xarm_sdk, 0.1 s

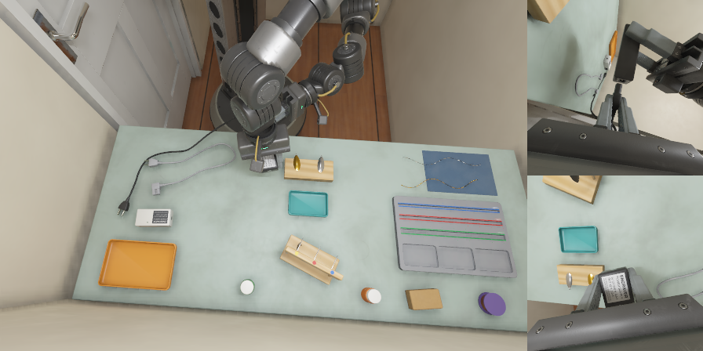R 512 -398 111, 22 -1 -97, -53 -84 -11, 45. L 419 -331 117, -9 -99 -14, 3 -14 99, 12. Camera 692 -581 753, -25 23 -94, 66 75 1
right.set_servo_cartesian([511.6, -397.9, 110.5, -173.5, -11.1, -33.6])
right.set_gripper_position(346)
left.set_servo_cartesian([418.8, -331.0, 117.3, 98.1, 2.6, -4.9])
left.set_gripper_position(89)

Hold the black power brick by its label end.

right.set_servo_cartesian([511.5, -397.9, 111.1, -173.4, -11.1, -33.6])
right.set_gripper_position(270)
left.set_servo_cartesian([422.1, -333.2, 121.3, 97.9, 2.1, -4.9])
left.set_gripper_position(0)
